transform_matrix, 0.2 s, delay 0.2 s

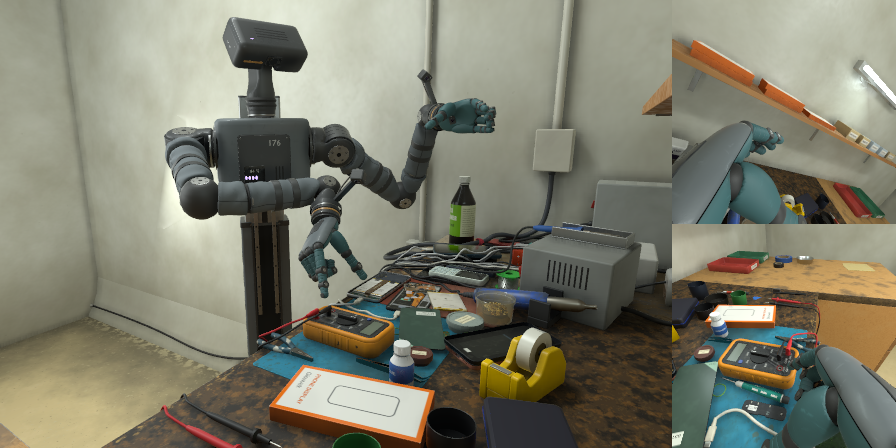R 431 121 61, 44 37 -82, 64 -77 0, 72, tips 15 -12 123, 15 106 124, 6 43 74, -10 40 67, -21 39 60. L 322 387 356, 79 -56 -24, -61 -76 -23, 96, tips 15 12 123, 21 -106 124, 4 -106 125, -13 -107 122, -28 -104 102. Camera 1174 -46 342, -96 20 -22, 20 98 -1
right matrix: 0.626 0.641 0.445 0.431 0.525 -0.768 0.368 0.121 0.577 0.003 -0.817 0.061; gripper: 0.072; thumb: 0.015 -0.012 0.123; index: 0.015 0.106 0.124; middle: 0.006 0.043 0.074; ring: -0.010 0.040 0.067; little: -0.021 0.039 0.060
left matrix: 0.056 -0.612 0.789 0.322 -0.329 -0.757 -0.565 0.387 0.943 -0.228 -0.244 0.356; gripper: 0.096; thumb: 0.015 0.012 0.123; index: 0.021 -0.106 0.124; middle: 0.004 -0.106 0.125; ring: -0.013 -0.107 0.122; little: -0.028 -0.104 0.102

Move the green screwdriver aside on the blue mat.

right matrix: 0.638 0.623 0.453 0.429 0.510 -0.783 0.357 0.119 0.577 0.004 -0.817 0.059; index: 0.016 0.106 0.124
left matrix: 0.057 -0.612 0.788 0.322 -0.330 -0.757 -0.564 0.387 0.942 -0.228 -0.245 0.356
